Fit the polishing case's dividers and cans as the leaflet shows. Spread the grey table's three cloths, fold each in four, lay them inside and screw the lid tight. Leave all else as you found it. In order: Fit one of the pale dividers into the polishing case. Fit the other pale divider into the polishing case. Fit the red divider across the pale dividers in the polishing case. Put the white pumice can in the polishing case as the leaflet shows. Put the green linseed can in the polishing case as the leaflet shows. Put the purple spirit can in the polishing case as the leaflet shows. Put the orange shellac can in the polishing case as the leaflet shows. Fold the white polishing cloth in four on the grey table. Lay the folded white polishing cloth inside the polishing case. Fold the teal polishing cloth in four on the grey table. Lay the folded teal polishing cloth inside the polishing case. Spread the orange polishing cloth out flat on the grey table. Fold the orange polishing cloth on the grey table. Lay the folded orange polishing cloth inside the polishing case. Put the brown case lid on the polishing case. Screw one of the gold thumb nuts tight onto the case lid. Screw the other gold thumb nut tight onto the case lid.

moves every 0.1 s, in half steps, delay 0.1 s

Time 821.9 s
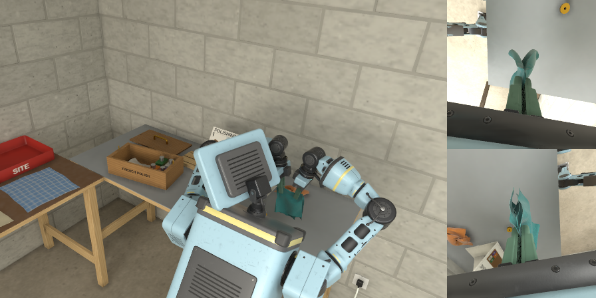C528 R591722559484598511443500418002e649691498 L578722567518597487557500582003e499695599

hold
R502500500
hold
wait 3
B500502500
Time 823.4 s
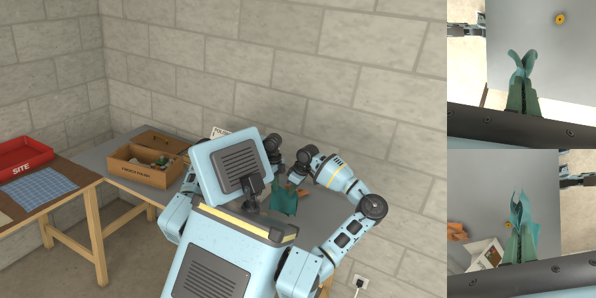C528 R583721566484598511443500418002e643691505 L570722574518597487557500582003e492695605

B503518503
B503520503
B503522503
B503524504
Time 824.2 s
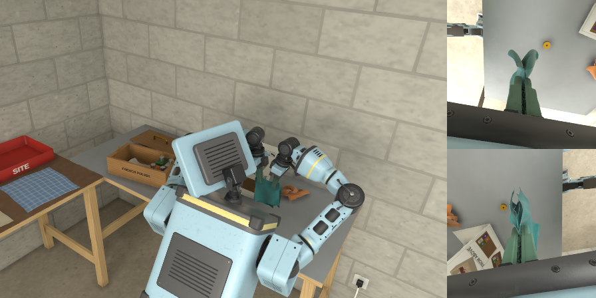C528 R565721582484598511445500416002e626691521 L552722589518598488555500584003e474695618

B504531505
B505532505
B505533505
B505533505
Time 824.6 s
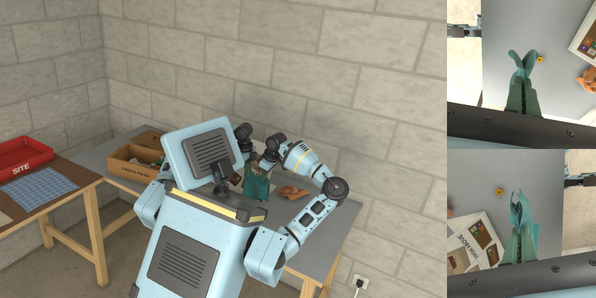C528 R554721590484598511446500416002e615691532 L541722598519597488554500584003e461695626

B506534505
B506536505
B506537506
B506537506
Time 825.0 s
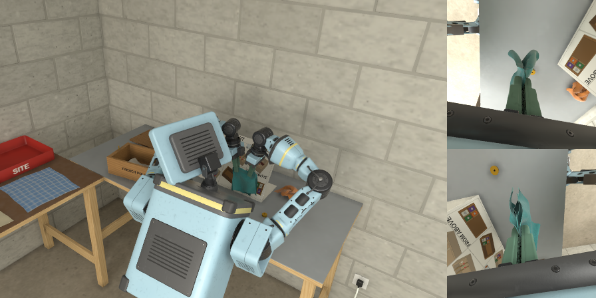C528 R540721602483598511448500415002e602691544 L527722609519597488552500585003e447695636

B506538506
B506539506
B506539506
B506540506
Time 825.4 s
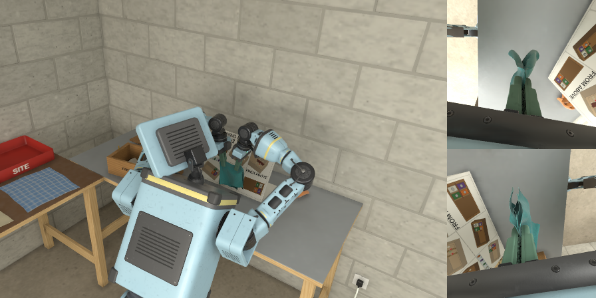C528 R523721615483598510450500414002e588691557 L509722622519597488550500586003e431695646

B506540506
B506540506
B506540506
B506540506
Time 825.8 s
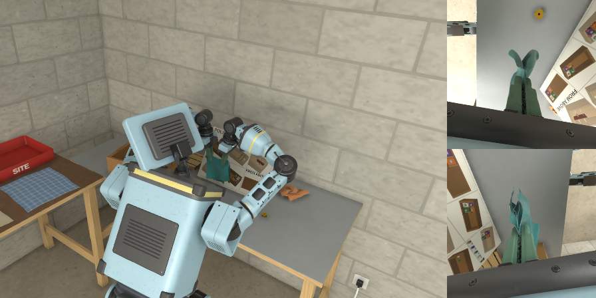C528 R509721625483598510451500413002e573691570 L495722632519597489549500587003e414695656

B506540506
B506540506
B506540506
B506539506
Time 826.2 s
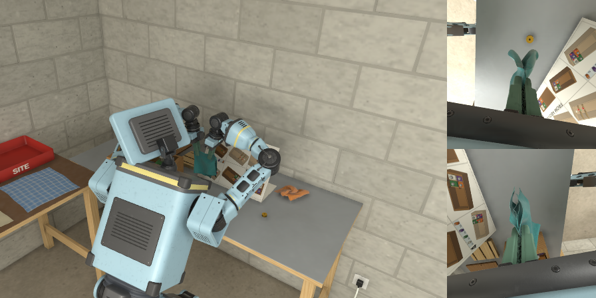C528 R492721636483598510453500412002e557691582 L478722643520597489547500588003e397695665

B506539506
B506539506
B506538506
B506537506
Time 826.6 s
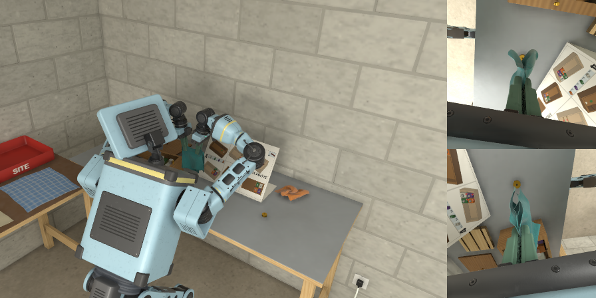C528 R476721647483598509454500411002e542691594 L462722653520597490546500589003e380695674

B506536505
B506536505
B505535505
B505534505
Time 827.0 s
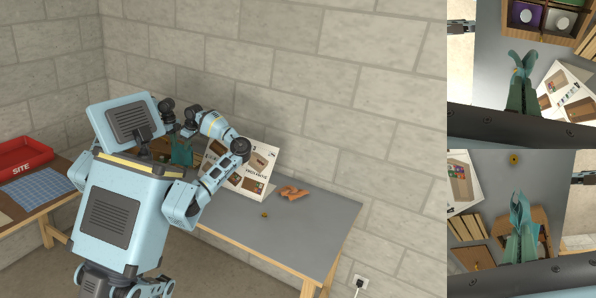C528 R461721657483598509456500410002e528691605 L447722663520597490544500590003e365695683

B505532505
B505531505
B505530505
B505529504
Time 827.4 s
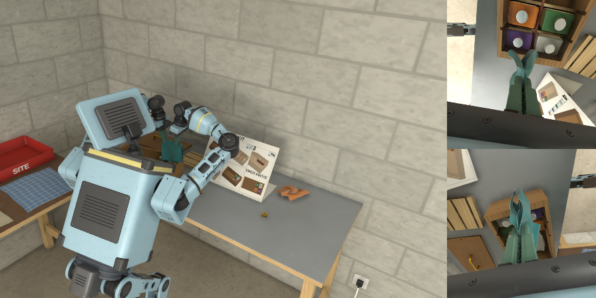C528 R448721666483598509457500410002e516691615 L434722671520597490543500590003e351695690

B504528504
B504527504
B504525504
B504523504
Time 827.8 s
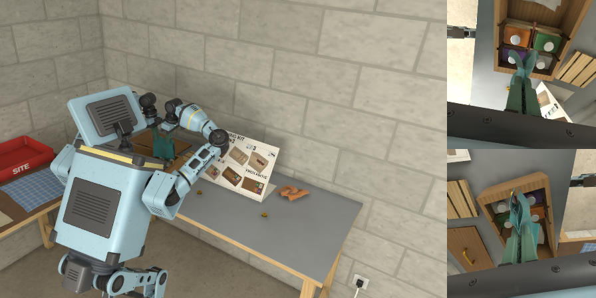C528 R436721673482598508458500409002e505691623 L422722678520597490542500591003e340695696

B503521503
B503520503
B503518503
B503516503
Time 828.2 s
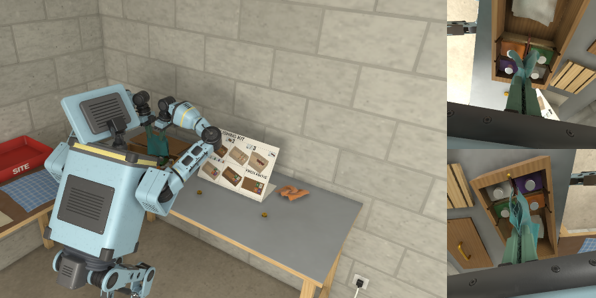C528 R428721678482598508459500409002e497691629 L414722683520597491541500591003e331695700

B502515502
B502513502
B502511501
B501509501
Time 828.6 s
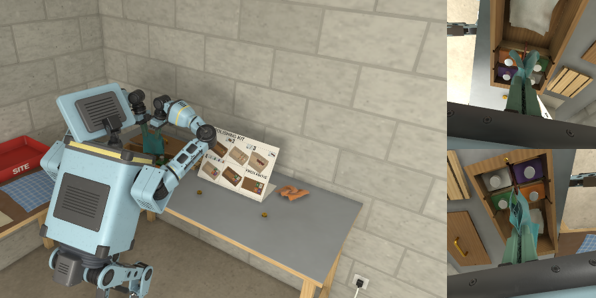C528 R422721681482598508460500409002e491691632 L408722686520597491540500591003e325695702

B501508501
B501506501
B501503501
hold
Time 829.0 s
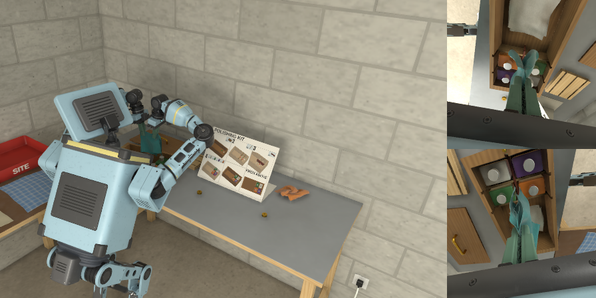C528 R420721683482598508460500408002e489691634 L405722688520597491540500592003e322695704

hold
hold
hold
hold
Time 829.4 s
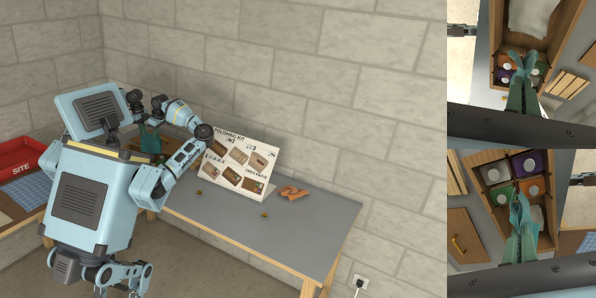C528 R420721683482598508460500408002e489691634 L406722688520597491540500592003e323695704

hold
R500500500 L500500500
hold
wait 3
R492500504 L492500504
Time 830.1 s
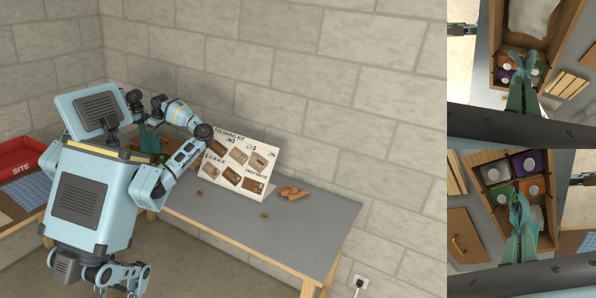C528 R420721683482598508460500408002e489691634 L405722688520597491540500592003e323695704

R482502510 L480500509
R468504517500498500500 L465502519
R455504525498498500500 L453504525500498498500
R449502529498498500500 L447504529
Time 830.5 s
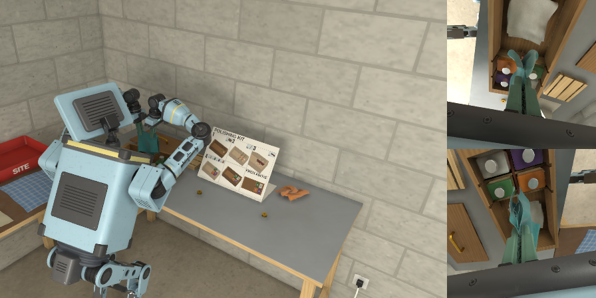C528 R413722686482598507460500408002e483690639 L399722691521597491540500592003e316697705

R445504529e451492531 L443504528500498500500
R445504531500498500500e447490529 L443504528500498500500
R447504531 L443504528e442512494
R449506529500498500500 L445506529500498500500e446510493
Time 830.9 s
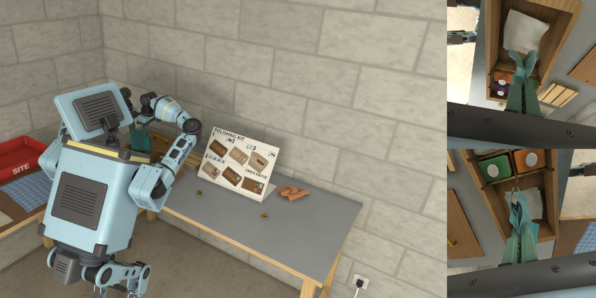C528 R401723693482598506462499408002e472689646 L387723698522597491539500592003e304701705

R453510529 L453510527
R469522527 L467522525500498500500
R485534524 L483532524
R499542522498500500500 L497542522
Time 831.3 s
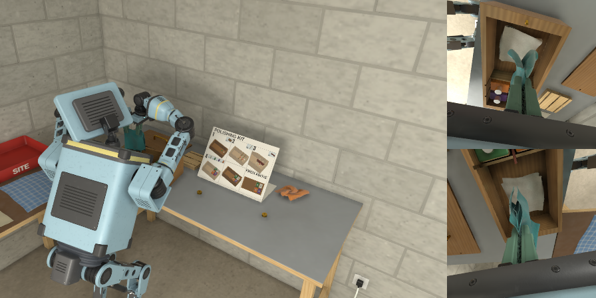C528 R393727698482598506462499407002e465691651 L379728703522597491537500593003e296705704

R507546520 L505548520
R509550520 L507550520
R509550520e510524506 L507548520
R510548518e506518506 L506546518
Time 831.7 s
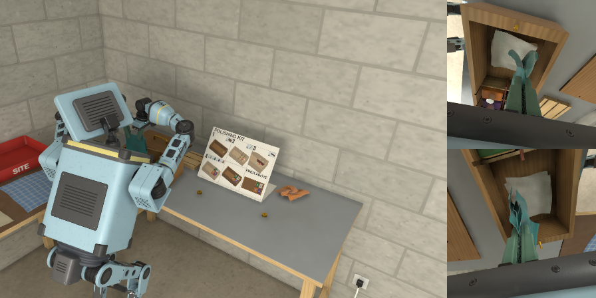C528 R395739703482598505462498407002e465697653 L381740708522597491538500593003e296711706

R510544516498500500500 L506544516498500500500
R508538514496498502500 L506538516496500502500
R508536514494500502500 L506534516494500502500
R508534512494500502500 L504532512494500502500e502508502
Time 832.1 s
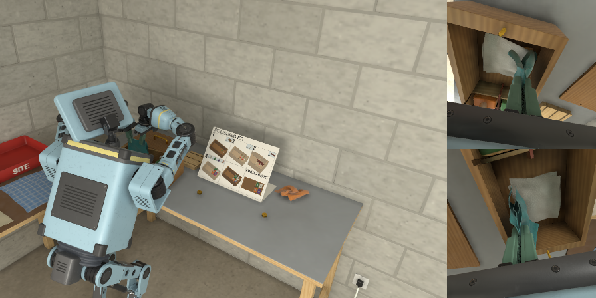C528 R396747706480598502462495407002e466702655 L382747711522597488538503593003e297716707

R504530506496500500500 L502530508496500502500e504506502
R500526498498500500500 L500524498
R498522488 L496522488
R495518480502500498500 L491516480502498500500
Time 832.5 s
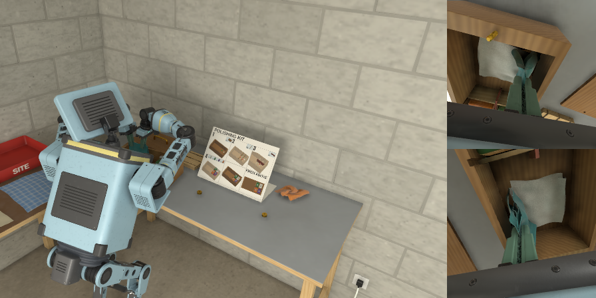C528 R396753706480598500463493408002e467706656 L382754711521597486538505592003e296718707

R491514472504500498500 L489514474504500498500
R489512470506500498500 L487512470506500498500
R489514470506500496500e508488492 L489512470506500498500
R491516472504500496500 L489514474506500498500
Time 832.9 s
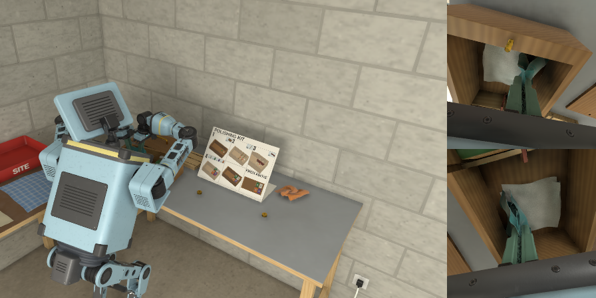C528 R394756700481598505462497407002e469705655 L380757705522597491538500593003e292719706

R491516474506500498500 L489516474506500498500
R493518478508500498500 L491518478506500498500
R493518478508500496500 L493518478506500496500
R493520478506500496500 L491518480508498496500
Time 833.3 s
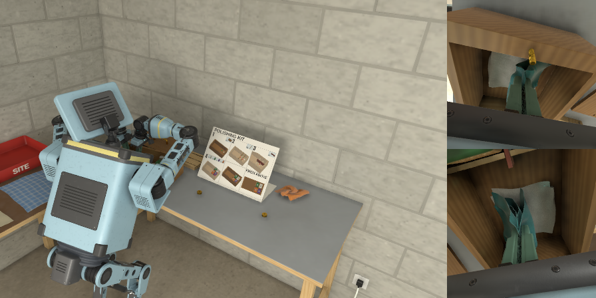C528 R392760695483598510462503407002e470704654 L378761699524597495538495592003e288721705

R493520480508500496500 L491520480508498496500
R492520482508500496500 L492520482508500498500
R494520482506498496500 L494518484506500498500
R494520484504498498500 L494518486506500498500
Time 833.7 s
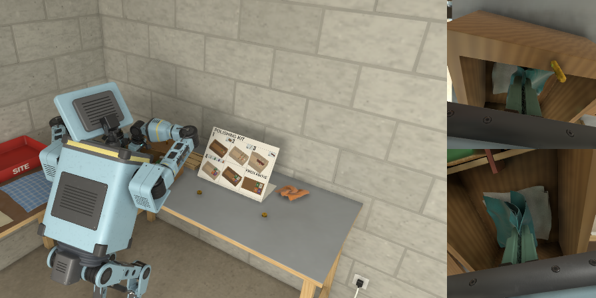C528 R390764690486598515463509408002e470704654 L376765695526596501537489592003e285722704

R494520486504500498500 L494520486506500498500e488498496
R494518486504500498500e494492500 L494518486504500498500e490500496
R496518488506500498500 L494518488504500498500
R496518488506500498500 L494518488504500498500
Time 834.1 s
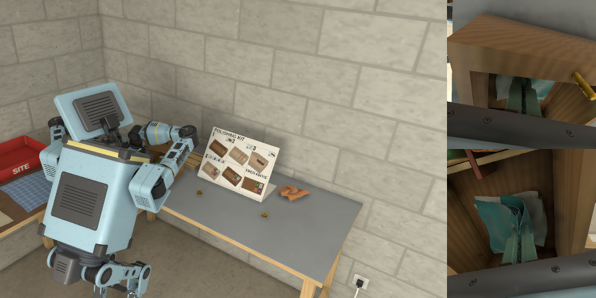C528 R389768687487597519463513408002e470703654 L375769692528596505537485592003e283723703

R496518490504500498500 L496518490504500498500
R498512492502500498500 L496512492
R498508494 L498506496502500500500
L498502498
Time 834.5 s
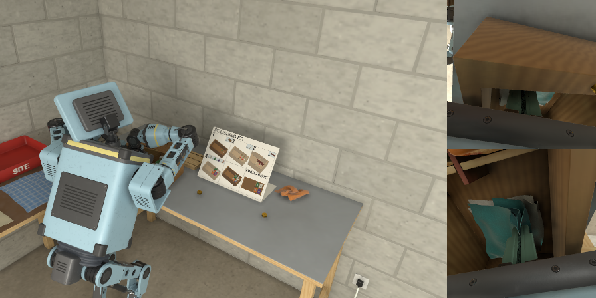C528 R388771685488597521463515408002e469704654 L374772691529596507537482591003e283725703

hold
L500500500
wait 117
R500496502 L500494502498500500500
R502488502498500500500 L500488502
